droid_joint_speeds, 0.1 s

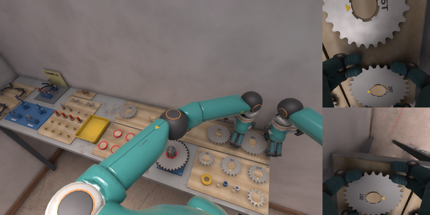R joints 75 47 -66 79 80 -86 -144, 531 -195 8, -1 -1 -100, -98 -18 1, 45, tips 0 -32 129, 12 30 131, -12 31 130. L joints 92 5 -75 40 -96 83 42, 532 -75 6, -1 0 -100, 98 -19 -1, 45, tips 0 31 129, 12 -30 131, -12 -32 131. Torso joints 482. Base. Camera 17 7 749, 59 31 -74, 36 -93 -10

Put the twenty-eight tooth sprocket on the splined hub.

[0.00, 0.00, 0.00, 0.02, -0.01, 0.00, 0.02, 0.64, 0.000, 0.000, 0.000, 0.000, 0.000, 0.000, 0.000, 0.000, 0.000, 0.03, -0.08, -0.01, -0.13, 0.00, 0.01, -0.02, 0.64, 0.000, 0.000, 0.000, 0.000, 0.000, 0.000, 0.000, 0.000, 0.000, -0.001, 0.000, 0.000, 0.00]
